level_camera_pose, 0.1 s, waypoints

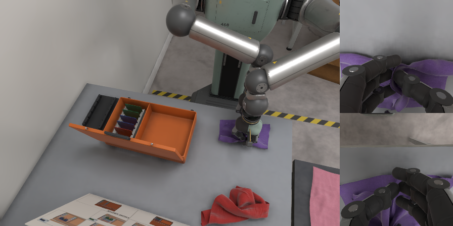R 254 848 535, 4 100 -2, 98 -4 -21, 0, tips 0 -4 143, 23 4 145, 0 10 148, -23 5 145. L 223 848 431, 2 100 0, -97 2 25, 0, tips 0 5 142, 23 -3 144, 0 -12 147, -23 -4 144. Base. Camera 896, -7 83 55, 100 9 0
R563712384504600498598496479000t500500500i500500500m500500500r500500500 L556712358502600500403502525000t500500500i500500500m500500500r500500500 B500500500

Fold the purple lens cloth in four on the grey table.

R563712384504600498598496479012t500485502i500514502m500509500r500514502 Lt500495497i500499500m500508497r500501500
